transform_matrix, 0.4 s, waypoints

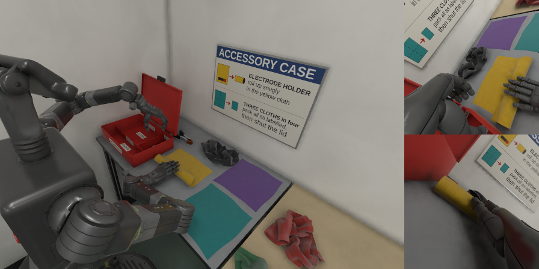R 447 82 768, 56 -2 -83, 83 -3 56, 29, tips 56 104 74, 26 143 97, 4 153 102, -17 145 98, -40 125 83. L 486 184 1023, 0 0 -100, -83 56 1, 60, tips 15 -9 124, 21 -84 125, 4 -84 125, -13 -85 122, -28 -86 109. Base. Camera -5 -537 1559, 64 54 -55, 67 -74 5
right matrix: 0.033 0.829 0.558 0.447 0.999 -0.025 -0.021 0.082 -0.003 0.558 -0.830 0.768; gripper: 0.029; thumb: 0.056 0.104 0.074; index: 0.026 0.143 0.097; middle: 0.004 0.153 0.102; ring: -0.017 0.145 0.098; little: -0.040 0.125 0.083
left matrix: -0.565 -0.825 -0.005 0.486 -0.825 0.565 0.002 0.184 0.001 0.005 -1.000 1.023; gripper: 0.060; thumb: 0.015 -0.009 0.124; index: 0.021 -0.084 0.125; middle: 0.004 -0.084 0.125; ring: -0.013 -0.085 0.122; little: -0.028 -0.086 0.109
base: 0.000 0.000 0.000

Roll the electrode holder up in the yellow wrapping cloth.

right matrix: 0.031 0.835 0.550 0.460 1.000 -0.027 -0.016 0.082 0.001 0.550 -0.835 0.766; thumb: 0.056 0.103 0.075; index: 0.027 0.143 0.097; middle: 0.004 0.153 0.103; ring: -0.017 0.144 0.098; little: -0.040 0.121 0.087
left matrix: -0.565 -0.825 -0.005 0.486 -0.825 0.565 0.002 0.184 0.002 0.005 -1.000 1.023; thumb: 0.015 -0.010 0.124; index: 0.021 -0.083 0.125
